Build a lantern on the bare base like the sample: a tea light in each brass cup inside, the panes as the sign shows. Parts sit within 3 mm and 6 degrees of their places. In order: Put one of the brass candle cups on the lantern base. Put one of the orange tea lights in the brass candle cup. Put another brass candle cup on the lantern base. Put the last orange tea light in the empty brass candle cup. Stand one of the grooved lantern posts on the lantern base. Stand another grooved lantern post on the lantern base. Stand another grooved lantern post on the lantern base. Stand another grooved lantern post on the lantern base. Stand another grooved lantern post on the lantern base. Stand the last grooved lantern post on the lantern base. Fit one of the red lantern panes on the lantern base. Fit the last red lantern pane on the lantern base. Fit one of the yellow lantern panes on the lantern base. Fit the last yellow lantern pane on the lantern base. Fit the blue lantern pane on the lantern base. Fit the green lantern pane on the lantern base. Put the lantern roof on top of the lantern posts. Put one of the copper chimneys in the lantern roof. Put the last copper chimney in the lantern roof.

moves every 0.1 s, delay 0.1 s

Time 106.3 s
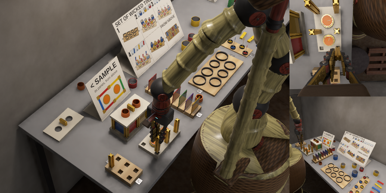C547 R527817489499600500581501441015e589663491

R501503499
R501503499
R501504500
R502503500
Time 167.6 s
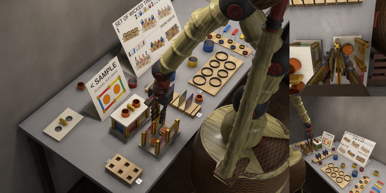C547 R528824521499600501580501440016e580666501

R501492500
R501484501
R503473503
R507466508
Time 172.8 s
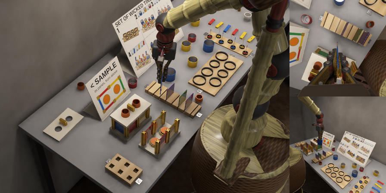C547 R531795551500600498599500486002e594660502

R494493468497480500500
R494494468498481500500
R494495467498481500500
R495496467498480500500
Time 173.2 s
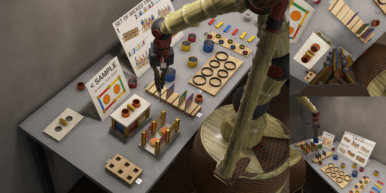C547 R528792538501600496599500514002e597659498

R494498467498480500500
R494499467497481500500
R494500467497481500500
R494501468498480500500
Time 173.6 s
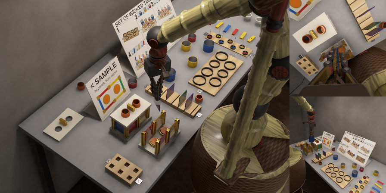C547 R525792524503600495591499541002e598658495

R495502467498480500500
R495503467498481500500
R495505468498481499500
R495507469498482499500
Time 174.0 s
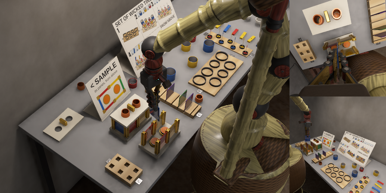C547 R522793510505600495577500564002e597658494

R495510470498485500500
R495512473498490500500
R497512481499494500500
R499511490
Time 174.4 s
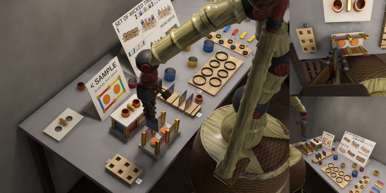C547 R519797498508600495561500579002e592659493

R501508497
R502504500
hold
hold
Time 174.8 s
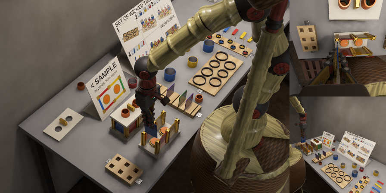C547 R518801496508600494560500580002e588660493

hold
R501499500
R501500499
R502502499
R502503499
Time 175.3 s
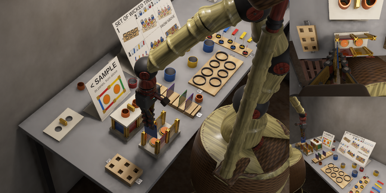C547 R518802495508600494560500580002e588661493

R502503500
R501502500
R501501501
R500501501
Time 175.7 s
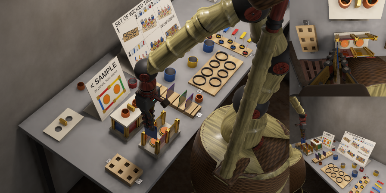C547 R518804495508600494560500580002e587661493

R500502501
R500503501
R501502501
hold
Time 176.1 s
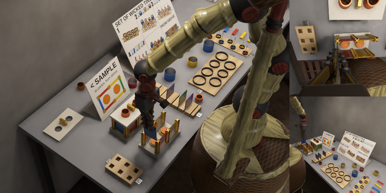C547 R518805496508600494560500580002e585662493

R502499500
hold
hold
R502499499501499501500
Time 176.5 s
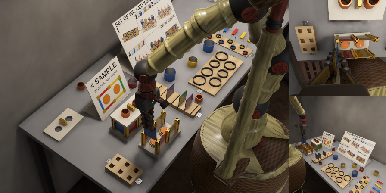C547 R518805496507600494560500580002e585662493

R503500499501499502500
R505502498503500505500
R506506497504500506500
R506516497504500505500
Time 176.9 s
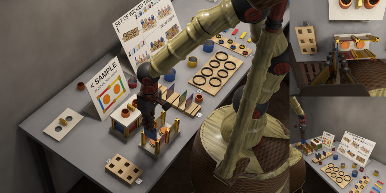C547 R518807495503600498559500580002e587661492

R504525498502500503500
R501529500
R501526500500500501500
R502520500
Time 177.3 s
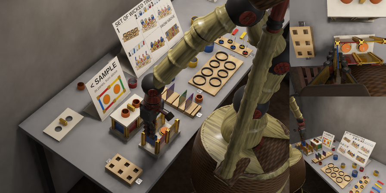C547 R519817494500600500559500581002e583664492

R503514500
R502509500
R501505500
hold
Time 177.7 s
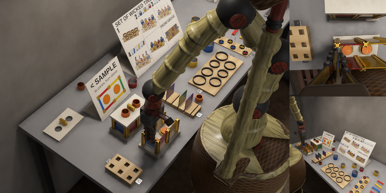C547 R519824494499600500559500580002e577667492

hold
R501500500500500500510
hold
hold
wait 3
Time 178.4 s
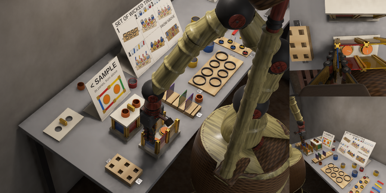C547 R519824494500600500559500580005e576667492

hold
hold
R502494500
R502488500
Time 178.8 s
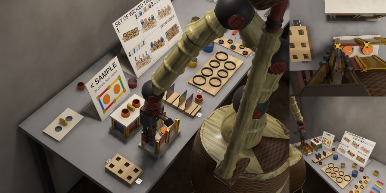C547 R519824494500600500559500580016e576667492

R503478503
R505468507500501501500
R509468515500506500500
R515479525500513500500
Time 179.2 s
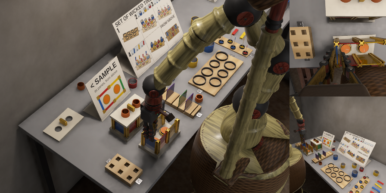C547 R520816495499600500560500580016e584664492

R518492530500518499500
R517497530500520499500
R515498528501521499500
R516498526501521500500
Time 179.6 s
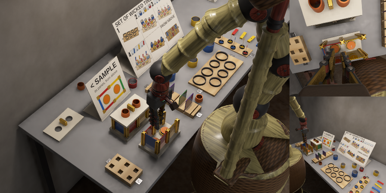C547 R526811506499600500576501565016e592661494

R517499526501521500500
R517499526501520500500
R516500527501520499500
R516500527501521499500
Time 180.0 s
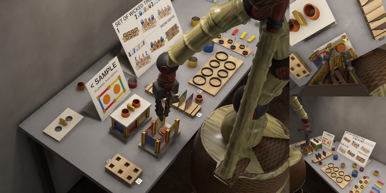C547 R533811517499600500592501540016e596661495

R516501527501521499500
R516501526501520500500
R517501526501520500500
R517500527501521499500
